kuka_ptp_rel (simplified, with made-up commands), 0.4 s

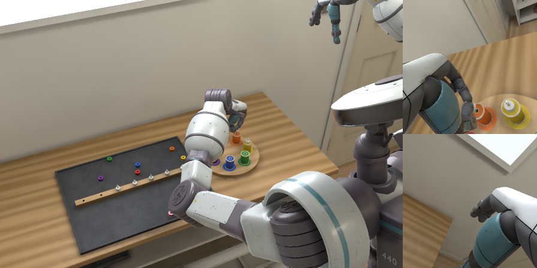R joints 103 63 -46 106 -112 99 -140, 695 -401 531, 0 0 -100, 99 -14 0, 119, tips 21 -14 152, 30 130 154, 6 130 155. L joints 74 9 -50 72 56 -65 -18, 824 -146 94, 3 -5 -100, -49 87 -6, 0, tips 24 -48 133, 28 -68 135, 9 -55 80. Torso joints 494. Camera -356 694 1272, 66 -38 -64, -49 -87 1

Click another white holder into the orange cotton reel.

R: PTP_REL {A1 0.04, A2 -0.08, A3 -0.03, A4 0.00, A5 -0.05, A6 0.07, A7 0.05}
L: PTP_REL {A1 -0.22, A2 0.07, A3 0.09, A4 0.11, A5 0.15, A6 0.11, A7 -0.04}
